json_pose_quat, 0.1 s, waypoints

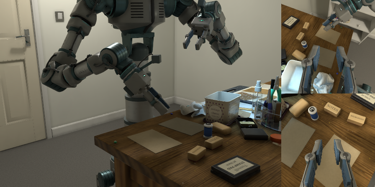R 500 -214 105, 51 47 -71, 68 -74 0, 23. L 395 -9 277, 36 -76 -55, -88 -47 7, 34. Camera 1152 -687 358, -83 50 -25, 52 85 -2
{"right": {"position": [0.500, -0.214, 0.105], "rotation": [0.138, -0.863, -0.337, -0.351], "gripper": 0.023}, "left": {"position": [0.395, -0.009, 0.277], "rotation": [0.271, 0.763, -0.438, 0.390], "gripper": 0.034}}

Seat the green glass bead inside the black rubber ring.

{"right": {"position": [0.454, -0.302, 0.089], "rotation": [0.109, -0.889, -0.265, -0.358]}, "left": {"rotation": [0.268, 0.765, -0.435, 0.392]}}
